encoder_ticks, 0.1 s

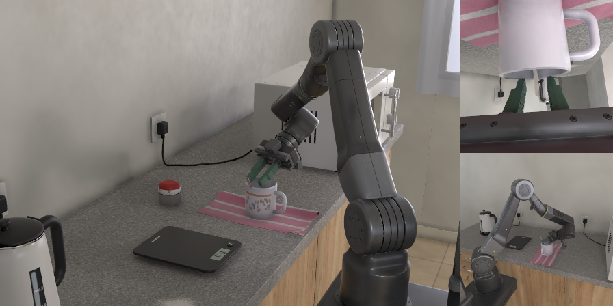R joints 46 43 78 49 95 49, 441 -221 109, 25 82 -52, -96 30 0, 30. Torso joints 477. Camera -204 1294 730, 41 -86 -32, -90 -44 1
2576,2536,2936,2601,3131,2603,30,477

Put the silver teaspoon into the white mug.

2593,2530,2912,2594,3163,2616,37,477
